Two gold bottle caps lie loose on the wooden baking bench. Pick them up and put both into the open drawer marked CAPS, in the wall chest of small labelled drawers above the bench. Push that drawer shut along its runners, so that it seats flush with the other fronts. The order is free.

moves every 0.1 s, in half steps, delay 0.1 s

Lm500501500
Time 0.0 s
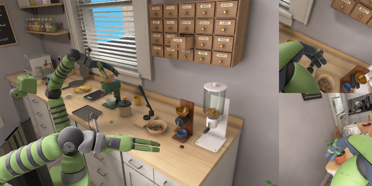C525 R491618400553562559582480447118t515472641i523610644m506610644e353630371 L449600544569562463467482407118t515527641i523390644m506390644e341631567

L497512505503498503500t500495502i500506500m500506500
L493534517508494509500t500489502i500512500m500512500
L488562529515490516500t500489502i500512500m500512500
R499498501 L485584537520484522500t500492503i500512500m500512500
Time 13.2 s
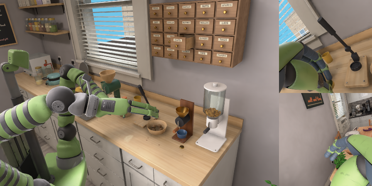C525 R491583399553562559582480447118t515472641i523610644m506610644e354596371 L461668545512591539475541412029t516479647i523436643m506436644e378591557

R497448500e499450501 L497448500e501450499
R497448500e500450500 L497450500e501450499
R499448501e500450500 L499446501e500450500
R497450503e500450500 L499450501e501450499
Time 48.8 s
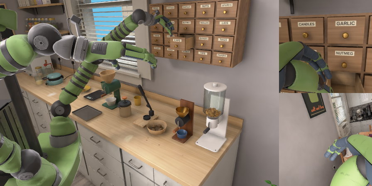C525 R491543399552562559582480447118t515472641i523610644m506610644e353554371 L544545570566573518473546415038t515485646i524432644m507432644e424572564

L477554459543496509500
L484558474543498509500
L492558488542500508500
L499556499542502508500
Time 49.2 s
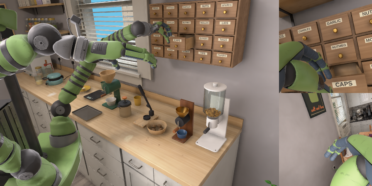C525 R491543400552562559582480447118t515472641i523610644m506610644e353554371 L540553563561570537472563427038t515485646i524432644m507432644e420571567

L507548507544502507500
L513540515544504507500
L519528521539504505500
L521518527531504502500e503512516
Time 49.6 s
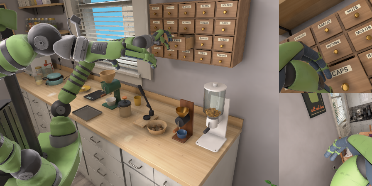C525 R491543400552562559582480447118t515472641i523610644m506610644e353554371 L541563564558558556468580450038t515485646i524432644m507432644e418571570

L527508530520504501500e509516513
L533502537511502501500e518520511
L539498546e521522505
L544500552m500499500
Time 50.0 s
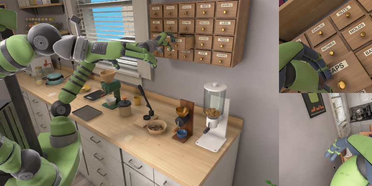C525 R491543400552562559582480447118t515472641i523610644m506610644e353554371 L545565569559551563466586463038t515485646i524433644m507433644e419573572

L547500555i500499500m500497501
L548500556
L545500553i500498500
L541500549m500496501
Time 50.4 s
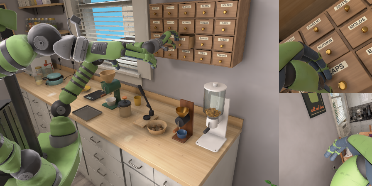C525 R491543399553562559582480447118t515472641i523610644m506610644e353554371 L552564577559549564466587464036t515485646i523434644m506435643e424577572

L534498544
L528498537m500496501
L522498531
L518498527
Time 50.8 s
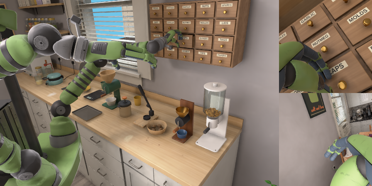C525 R491543399553562559582480447118t515472641i523610644m506610644e353554371 L560565585559549564466587464037t515485646i523433644m506434643e428581571

L513498521m500496501
Lm500495501
Li500498500
Lm500494502
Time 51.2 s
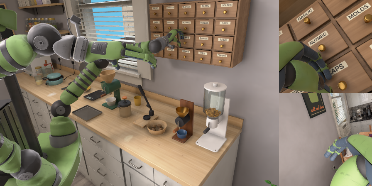C525 R491542399553562559582480447118t515472641i523610644m506610644e353555371 L563564588559549564466587464036t515485646i523434643m506435643e430582571

Lm500493502
Lm500493503
L489502499t499506500i500491501m501486503
L470506484i500490501m501484502
L444508464i500490501m501484502e458472522
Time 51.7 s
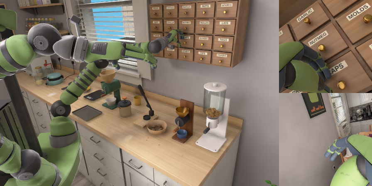C525 R491543399552562559582480447118t515472641i523610644m506610644e353554371 L563565588559549564467587464040t515487646i523431643m506433644e430582571

L420510443i500498500m500494500e445462522
L408512430i500502500m500504499
L406514428i500504500m500508499
L416514436499500501500m500506499
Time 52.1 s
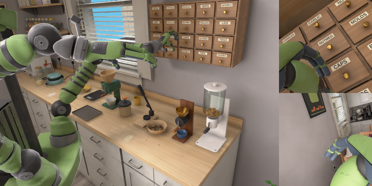C525 R491542400552562559582480447118t515472641i523610644m506610644e353554371 L549567578559549564466587464053t515491646i523425644m506422645e421576575

L429512445
L451508463
L471504480m500501500
hold
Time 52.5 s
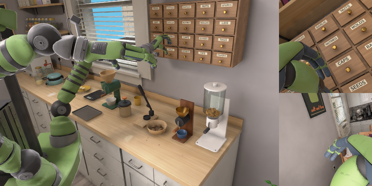C525 R491543399552562559582480447118t515472641i523610644m506610644e353554371 L539569569559549564466587464050t515491646i523427644m506426644e413569574

hold
hold
hold
hold
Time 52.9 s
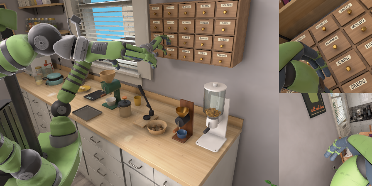C525 R491543400552562559582480447118t515472641i523610644m506610644e353554371 L537570568559550564466587464050t515491646i523427644m506427644e412569574

hold
hold
hold
hold
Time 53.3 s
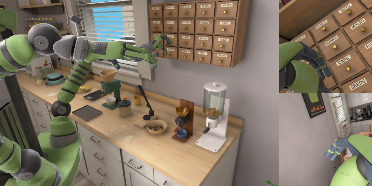C525 R491543400552562559582480447118t515472641i523610644m506610644e353554371 L537570568559550564466587464050t515491646i523427644m506427644e412569574

done
